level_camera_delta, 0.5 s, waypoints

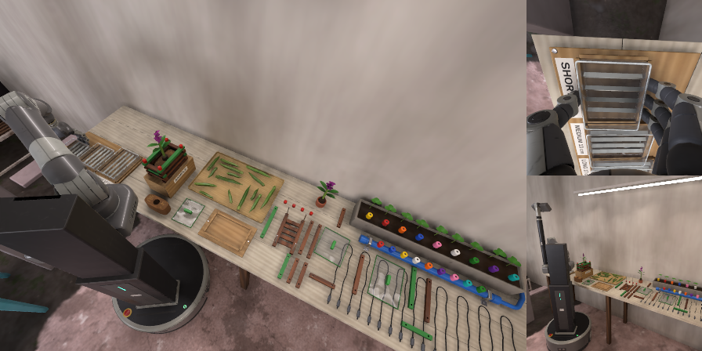R -1034 1094 939, 4 100 2, 45 -4 89, 102, tips 0 -66 176, 30 58 178, 0 59 178, -30 59 178. Base. Camera 1139, 5 81 58, 100 -6 0

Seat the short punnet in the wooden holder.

R500504501498500505485t500509500i500494500m500494500r500496500 B500500500
